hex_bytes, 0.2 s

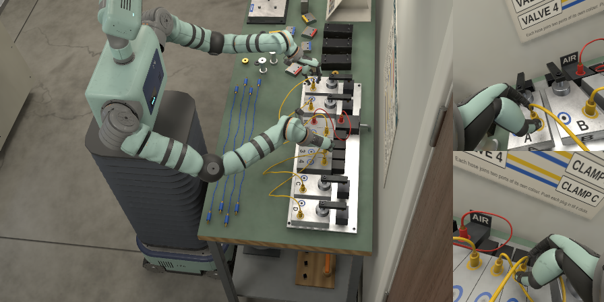R 146 1526 1097, 18 92 36, 90 0 -45, 13, tips 12 21 104, 13 57 105, 6 36 60. L 134 1526 1406, 6 92 -39, -99 0 -15, 11, tips 13 -23 104, 14 -56 106, 6 -37 56. Base. Camera 1615, -11 80 59, 99 13 0

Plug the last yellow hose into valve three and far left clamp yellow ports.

8218017CB802723801DA77FD8158068008008007F37FF81281A7FB7BE80870A7FEDCF8067F280480080080080080681C800800800
